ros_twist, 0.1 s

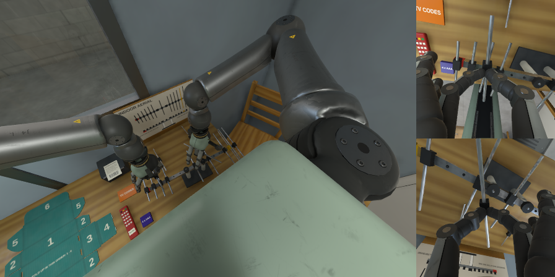R 371 -196 184, 0 1 -100, -42 91 1, 0, tips 0 -8 144, 23 81 144, 0 8 146, -23 77 145. L 403 32 178, 0 3 -100, 3 -100 -3, 0, tips 0 8 145, 23 -77 145, 0 -8 147, -23 -77 145. Base. Camera 111 -42 761, 43 -32 -84, -59 -81 0

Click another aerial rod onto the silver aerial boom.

right_twist: {linear: {x: -0.087, y: -0.133, z: -0.030}, angular: {x: -0.08, y: -0.03, z: -1.38}}
right_gripper: {position: 0.000}
right_thumb: {thumb_x: 0.000, thumb_y: 0.000, thumb_z: 0.000}
right_index: {index_x: 0.000, index_y: 0.000, index_z: 0.000}
right_middle: {middle_x: 0.000, middle_y: 0.000, middle_z: 0.000}
right_ring: {ring_x: 0.000, ring_y: 0.000, ring_z: 0.000}
left_twist: {linear: {x: -0.123, y: -0.178, z: -0.009}, angular: {x: 0.02, y: 0.01, z: -0.33}}
left_gripper: {position: 0.000}
left_thumb: {thumb_x: 0.000, thumb_y: 0.000, thumb_z: 0.000}
left_index: {index_x: 0.000, index_y: 0.000, index_z: 0.000}
left_middle: {middle_x: 0.000, middle_y: 0.000, middle_z: 0.000}
left_ring: {ring_x: 0.000, ring_y: 0.000, ring_z: 0.000}
cmd_vel: {linear: {x: 0.000, y: 0.000}, angular: {z: 0.00}}
